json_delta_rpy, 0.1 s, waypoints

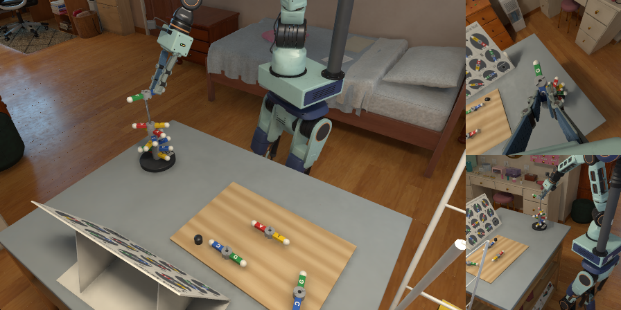R 573 -6 1149, 54 2 -84, 6 -100 1, 15. Base. Camera 892 942 1641, -42 -66 -63, -84 55 -2

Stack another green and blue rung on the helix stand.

{"arm": {"position": {"x": -2.5, "y": -22.2, "z": -4.0}, "rotation": {"roll": 0.0, "pitch": 0.1, "yaw": 0.0}, "grip": 0.00}, "base": {"forward": -0.1, "left": 0.0, "turn_left": 0.0}}
